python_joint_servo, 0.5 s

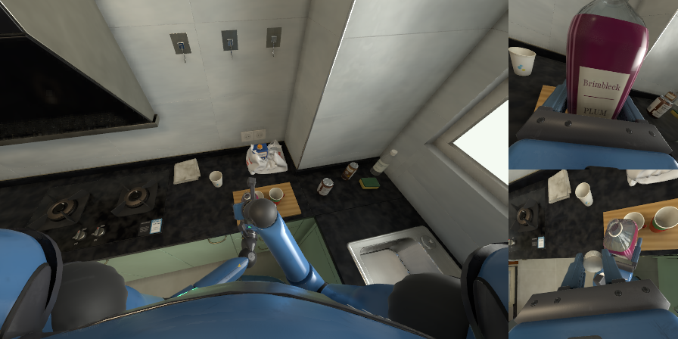R joints -45 -1 135 -4 -100 -154, 384 64 308, 44 35 -82, 35 -92 -20, 33. L joints -50 -13 83 -108 -48 -52, 458 17 149, 100 -7 -2, -7 -98 20, 73. Torso joints 826. Base. Head 2 53. Camera 105 2 915, 61 2 -80, 3 -100 0
right.servo_j([-0.778, -0.012, 2.354, -0.063, -1.743, -2.695])
right.gripper.move(0.033)
left.servo_j([-0.867, -0.228, 1.445, -1.877, -0.842, -0.903])
left.gripper.move(0.073)
torso.move(0.826)
base.move(0.000, 0.000, 0.000)
head.move(0.029, 0.920)

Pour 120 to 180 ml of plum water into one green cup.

right.servo_j([-0.779, -0.012, 2.355, -0.064, -1.743, -2.695])
right.gripper.move(0.027)
left.servo_j([-0.919, -0.173, 1.501, -1.505, -0.725, -0.976])
left.gripper.move(0.070)
